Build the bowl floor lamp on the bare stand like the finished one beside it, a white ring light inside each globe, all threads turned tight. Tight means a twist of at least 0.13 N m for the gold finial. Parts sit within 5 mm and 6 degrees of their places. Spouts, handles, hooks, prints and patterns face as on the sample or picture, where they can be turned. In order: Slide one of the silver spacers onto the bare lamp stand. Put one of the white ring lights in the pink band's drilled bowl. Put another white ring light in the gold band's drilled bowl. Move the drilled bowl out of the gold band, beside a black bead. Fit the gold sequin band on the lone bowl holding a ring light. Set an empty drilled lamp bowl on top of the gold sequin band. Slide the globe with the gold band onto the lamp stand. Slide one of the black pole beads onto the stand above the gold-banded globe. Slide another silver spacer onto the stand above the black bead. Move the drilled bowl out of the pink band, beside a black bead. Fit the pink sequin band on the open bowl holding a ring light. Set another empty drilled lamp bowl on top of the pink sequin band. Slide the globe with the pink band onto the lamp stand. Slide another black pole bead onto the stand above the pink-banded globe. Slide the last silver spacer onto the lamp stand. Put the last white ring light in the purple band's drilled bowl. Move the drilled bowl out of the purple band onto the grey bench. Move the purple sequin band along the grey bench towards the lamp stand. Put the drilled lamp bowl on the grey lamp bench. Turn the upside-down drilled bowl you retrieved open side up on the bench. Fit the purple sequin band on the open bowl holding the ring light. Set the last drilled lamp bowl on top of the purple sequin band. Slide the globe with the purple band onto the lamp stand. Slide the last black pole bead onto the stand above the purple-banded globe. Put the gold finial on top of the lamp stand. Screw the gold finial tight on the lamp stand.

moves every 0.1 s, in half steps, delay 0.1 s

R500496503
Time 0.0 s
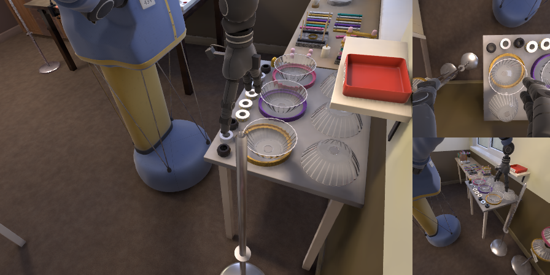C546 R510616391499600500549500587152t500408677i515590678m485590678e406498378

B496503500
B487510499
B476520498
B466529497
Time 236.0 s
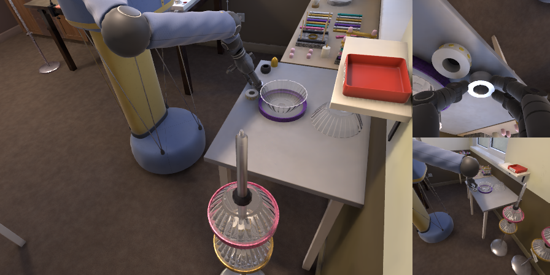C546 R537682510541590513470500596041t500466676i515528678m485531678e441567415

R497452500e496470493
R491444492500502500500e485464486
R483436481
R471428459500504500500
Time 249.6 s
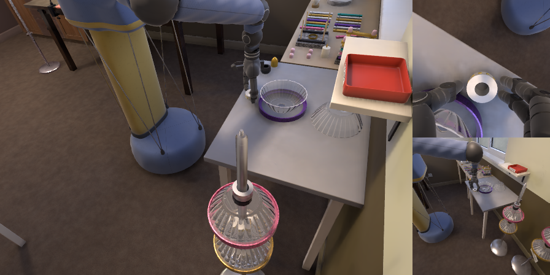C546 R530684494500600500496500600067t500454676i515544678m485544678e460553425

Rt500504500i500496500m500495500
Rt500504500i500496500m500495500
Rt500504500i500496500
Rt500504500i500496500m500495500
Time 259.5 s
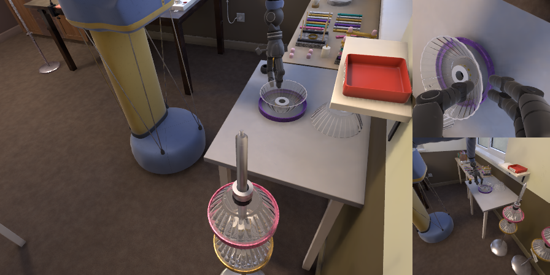C546 R558674496504590456492544589026t500475677i515523678m485523678e500526472

Rt500505500
Rt500505500i500494500m500494500
Rt500505500i500494500m500494500
Rt500505500i500494500m500494500
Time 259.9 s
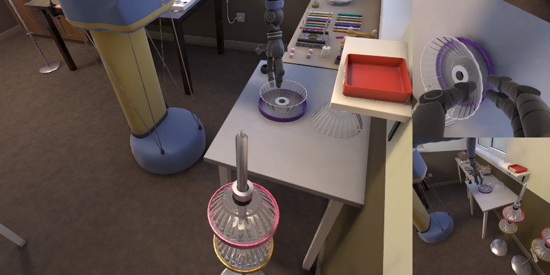C546 R558674496504590456492544589016t500480677i515518678m485518678e500526472

Rt500505500i500494500m500494500
Rt500505500i500494500m500494500
Rt500505500i500494500m500494500
Rt500505500i500494500m500494500
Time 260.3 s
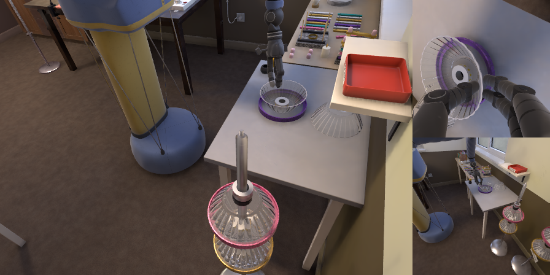C546 R558674496504590456492544589003t500486677i515511678m485511679e500526472

Rt500505500m500499499
Rt500505498i500496498m500495498
Rt500515492i500488494m500487494
Rt500525485i500480489m500478489
Rt500527484i500478488m500477488
Ri500478488m500477488
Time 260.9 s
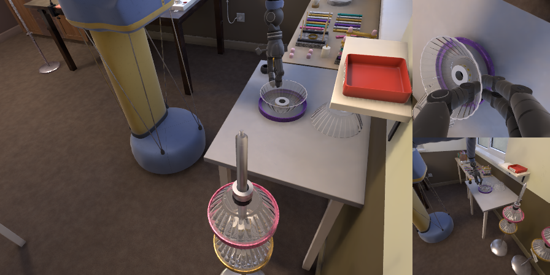C546 R558674496504590456492544590000t500490676i515507678m485508678e500526472

Ri500478489
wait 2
R500492503494500500500
R500488503490500501500
R500476506486500499500
R498464504485500498500
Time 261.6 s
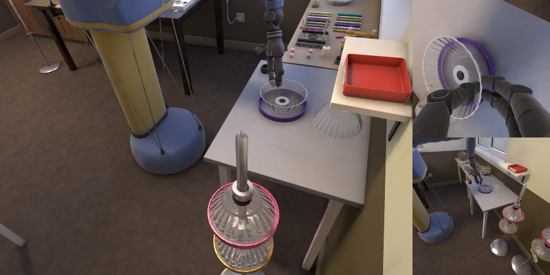C546 R558673496504589454492546588000t500490676i515507678m485508678e501526475

R498454504489500499500
R496450504
R487452503e497466505
R476460503e496452511
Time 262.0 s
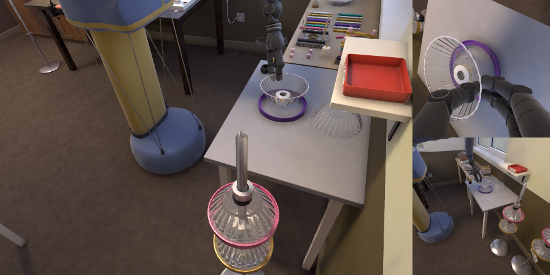C546 R558665496505585448492553585000t500490676i515507678m485508678e502521478

R456466504e495444515
R436476506e490458501
R413488507e486480481
R398496505e485490474
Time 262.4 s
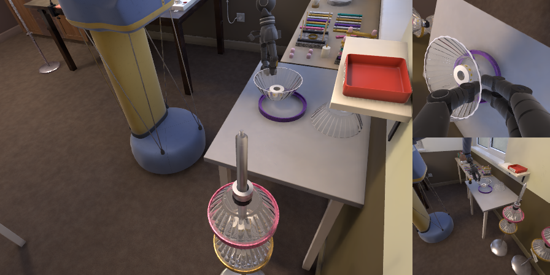C546 R549659497505585447492553585000t500490676i515507678m485508678e500510479

R389506507e489500478
R389514510e497492500
R399518509e506484522
R410520510e509496522
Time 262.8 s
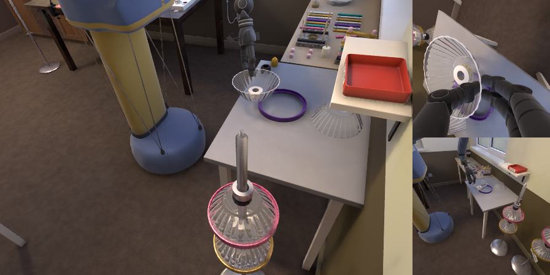C546 R526660498506585448492553585000t500490676i515507678m485508678e497506476

R436516509
R459512504
R482504500
R494500502
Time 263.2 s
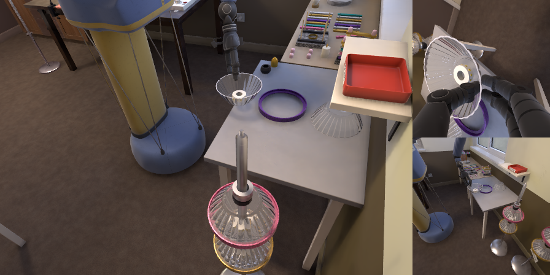C546 R512664499505585448492553585000t500490676i515507678m485508678e498506478

hold
hold
R500496503497500500500
hold
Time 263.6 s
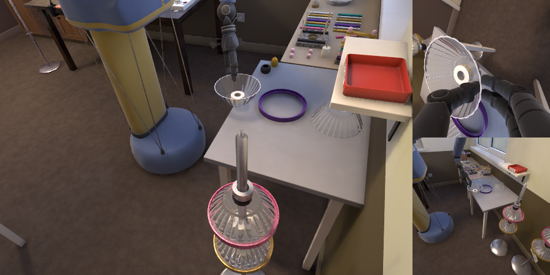C546 R511664499505585448492553585000t500490676i515507678m485508678e498507478

R500500503
R499508501501500499500
R499520501502500496500
R497532500502500496500
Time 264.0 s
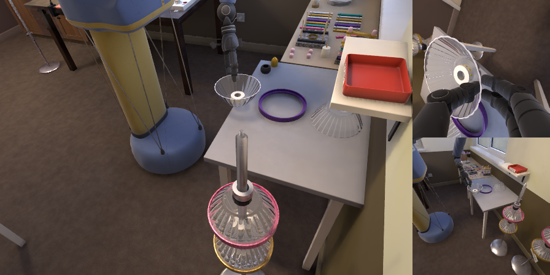C546 R511665499505585448492553585000t500490676i515507678m485508678e498507478

R499536501503500497500
R499530501
R497522503
R498514504
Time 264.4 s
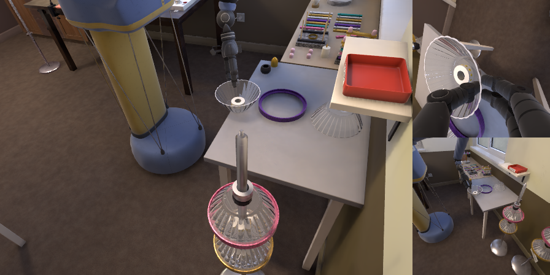C546 R511672498507586449493551586000t500490676i515507678m485508678e499514475

R500508503t500514493i500489495m500488495
Rt500501500i500499500m500499500
Rt500498500i500501500m500501500
Rt500498500i500503500m500503500
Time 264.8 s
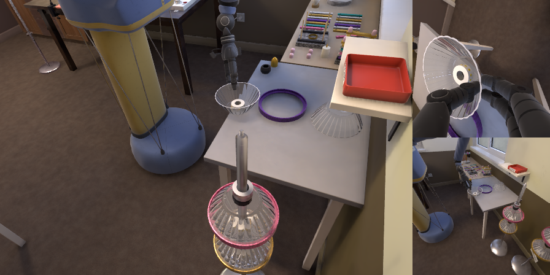C546 R511675498507586449493551586000t500489676i515508678m485508678e500516476

Rt500497499i500504499m500504499
Rt500493500i500510500m500510500
Rt500485500i500515500m500514500
Rt500486500
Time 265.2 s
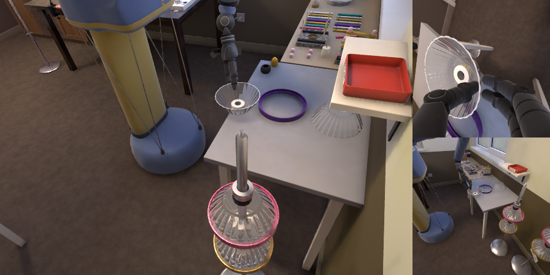C546 R511675498507586449493551586005t500485676i515512677m485513678e500516476

Rt500493500
hold
hold
hold
R498486507
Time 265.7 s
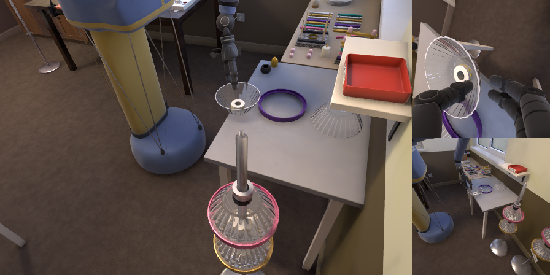C546 R511675498507586449493551586029t500473676i515525678m485524678e500516476

R499474514e498480504
R499460523e498468510
R498452525i500501500m500501500e496462511
R500456521e494464502
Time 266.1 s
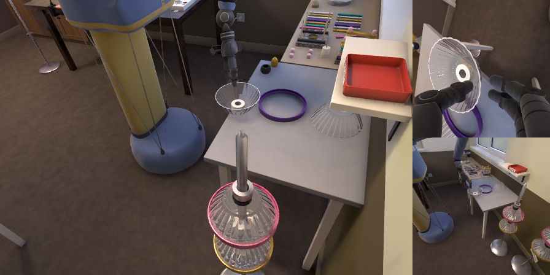C546 R511670501507586449493551586029t500473676i515525678m485525678e500512477

R509464516503500500500e490472495
R521472511507502502500
R534474508510502502500
R552480502514502501500
